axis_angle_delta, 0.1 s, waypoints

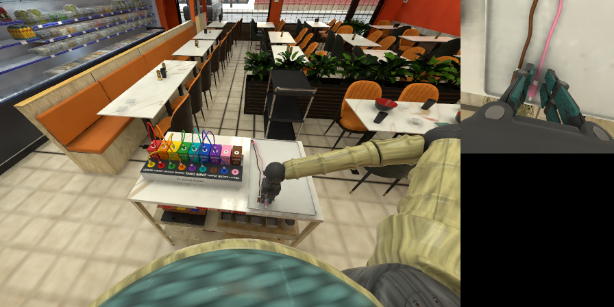R 499 -281 929, 5 -2 -100, -33 -94 0, 24. Base. Head -11 46. Camera 128 -17 1686, 68 -14 -72, -19 -98 0

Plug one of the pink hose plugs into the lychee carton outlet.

position: -0.4 0.2 -0.3; rotation: 0.32 0.95 0.00 2.9
base: 0.0 0.0 0.0
head: 0.9 -0.3
